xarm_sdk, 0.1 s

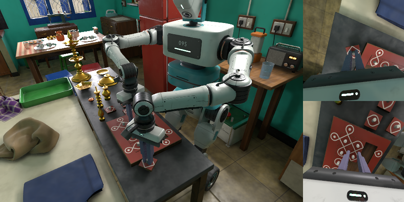R 459 -45 62, 0 0 -100, -100 2 0, 30. L 583 183 57, 0 0 -100, 26 -97 0, 12. Base. Camera 885 550 634, -57 -62 -55, -71 70 -5
right.set_servo_cartesian([459.0, -45.3, 62.2, -179.9, 0.3, -91.2])
right.set_gripper_position(198)
left.set_servo_cartesian([582.7, 183.5, 56.7, -179.9, -0.3, 15.2])
left.set_gripper_position(78)
base.move(0.0, 0.0, 0.0)

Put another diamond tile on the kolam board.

right.set_servo_cartesian([458.9, -91.3, 68.2, -180.0, 0.2, -91.2])
left.set_servo_cartesian([555.3, 147.3, 67.7, -179.8, 0.2, 7.2])
left.set_gripper_position(58)
